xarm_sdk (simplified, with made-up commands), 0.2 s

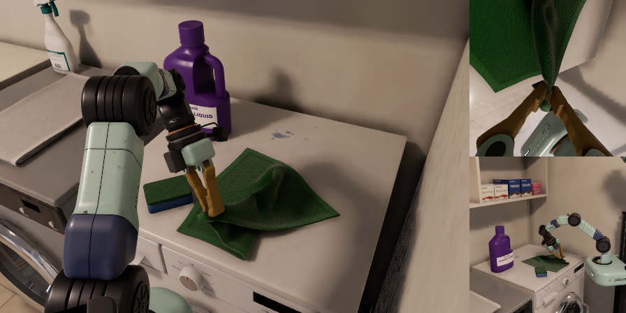R 275 -168 87, -53 -16 -83, -77 -32 55, 4. Camera -193 -84 567, 76 -21 -61, -30 -95 -4
arm.set_servo_cartesian([274.9, -168.1, 87.1, 146.6, 2.8, -69.2])
arm.set_gripper_position(31)

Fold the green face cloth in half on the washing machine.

arm.set_servo_cartesian([284.6, -158.1, 74.4, 140.9, -0.3, -73.3])
arm.set_gripper_position(29)
